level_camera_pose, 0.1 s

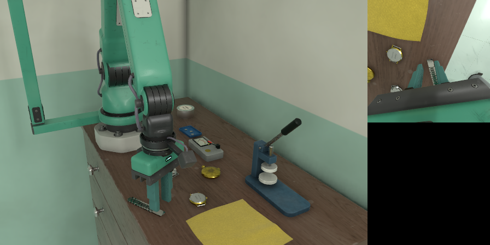R -50 433 582, 0 100 0, -58 0 -82, 29. Camera 465, 0 40 92, 100 0 0
R487608396500600500442500418029

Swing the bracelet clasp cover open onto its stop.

R487609395
